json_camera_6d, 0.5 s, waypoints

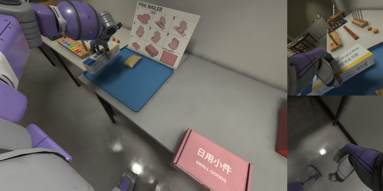R 221 715 496, -56 28 78, 74 59 32, 45, tips 15 17 124, 21 77 125, 4 77 125, -13 77 122. L -238 -240 664, 0 58 82, 88 39 -28, 52, tips 16 -13 125, 21 -80 125, 4 -81 125, -13 -81 121. Base. Head 32 54. Camera 1256, 0 -58 -81
{"right": {"position": [0.221, 0.715, 0.496], "rotation": [0.372, -0.754, 0.541, 0.738, 0.594, 0.320], "gripper": 0.045, "thumb": [0.015, 0.017, 0.124], "index": [0.021, 0.077, 0.125], "middle": [0.004, 0.077, 0.125], "ring": [-0.013, 0.077, 0.122]}, "left": {"position": [-0.238, -0.240, 0.664], "rotation": [0.484, -0.715, 0.505, 0.875, 0.394, -0.280], "gripper": 0.052, "thumb": [0.016, -0.013, 0.125], "index": [0.021, -0.080, 0.125], "middle": [0.004, -0.081, 0.125], "ring": [-0.013, -0.081, 0.121]}, "base": [0.000, 0.000, 0.000], "head": [0.551, 0.949]}

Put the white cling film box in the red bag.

{"right": {"position": [0.221, 0.715, 0.496], "rotation": [0.372, -0.754, 0.541, 0.738, 0.594, 0.320], "gripper": 0.045, "thumb": [0.015, 0.017, 0.124], "index": [0.021, 0.077, 0.125], "middle": [0.004, 0.076, 0.125], "ring": [-0.013, 0.077, 0.122]}, "left": {"position": [-0.201, -0.267, 0.573], "rotation": [0.645, -0.627, 0.437, 0.764, 0.547, -0.342], "gripper": 0.038, "thumb": [0.017, -0.043, 0.119], "index": [0.020, -0.062, 0.122], "middle": [0.004, -0.072, 0.124], "ring": [-0.012, -0.077, 0.121]}, "base": [0.000, 0.000, 0.000], "head": [0.551, 0.949]}
